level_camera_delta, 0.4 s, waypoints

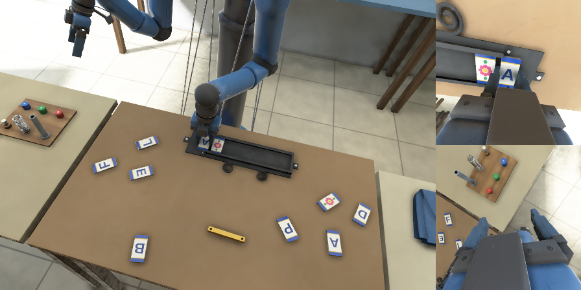R -469 628 890, -39 88 -27, -43 8 90, 94. L 2 824 638, 0 100 0, -97 0 26, 36. Base. Camera 843, 5 80 60, 100 -6 0

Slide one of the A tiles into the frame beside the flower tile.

R501500500500500500500 L529500492500500500490 B500500500
